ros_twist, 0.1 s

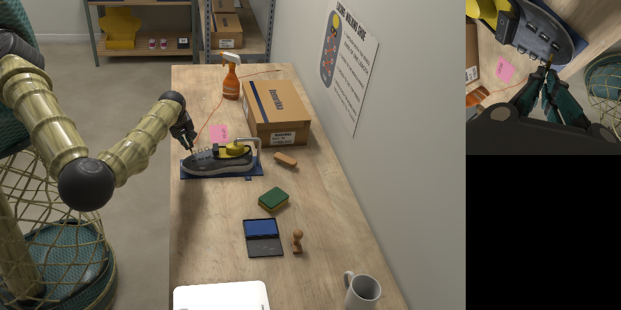R 500 -431 121, 35 19 -92, -91 29 -29, 6. Base. Camera -182 -1414 1032, 53 57 -63, 75 -66 4

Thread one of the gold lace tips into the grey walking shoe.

twist: {linear: {x: -0.003, y: -0.007, z: 0.000}, angular: {x: -0.01, y: 0.00, z: -0.05}}
gripper: {position: 0.000}
cmd_vel: {linear: {x: 0.000, y: 0.000}, angular: {z: 0.00}}
